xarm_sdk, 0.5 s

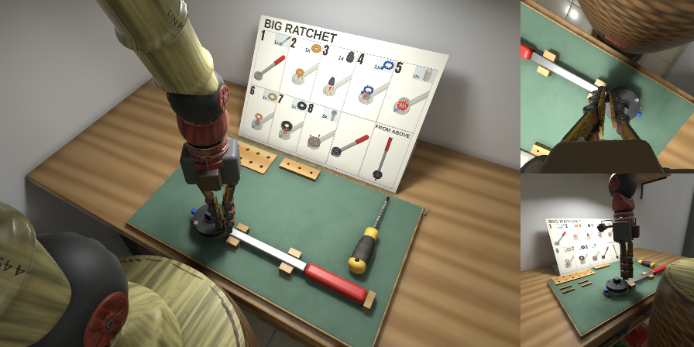R 316 37 75, -8 -4 -100, -49 87 0, 7. Camera 18 -244 654, 56 35 -75, 47 -88 -6
arm.set_servo_cartesian([315.8, 36.8, 75.0, 179.9, -5.0, -150.5])
arm.set_gripper_position(46)

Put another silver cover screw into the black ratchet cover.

arm.set_servo_cartesian([315.9, 36.6, 70.7, 180.0, -5.0, -150.5])
arm.set_gripper_position(2)
